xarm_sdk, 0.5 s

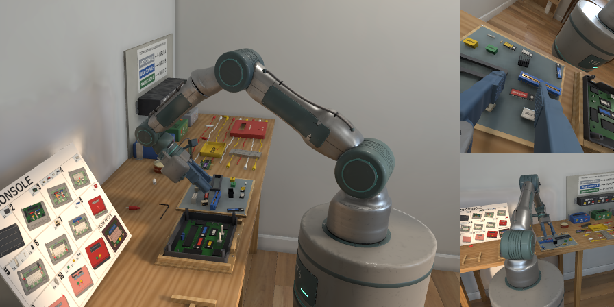R 365 -367 47, -68 25 -69, 25 96 11, 56. Base. Camera 590 947 660, -21 -91 -35, -98 21 4
arm.set_servo_cartesian([364.7, -367.3, 46.7, 171.3, -45.7, 171.7])
arm.set_gripper_position(531)
base.move(0.0, 0.0, 0.0)

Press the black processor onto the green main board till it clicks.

arm.set_servo_cartesian([363.0, -362.0, 32.6, 171.4, -45.7, 171.6])
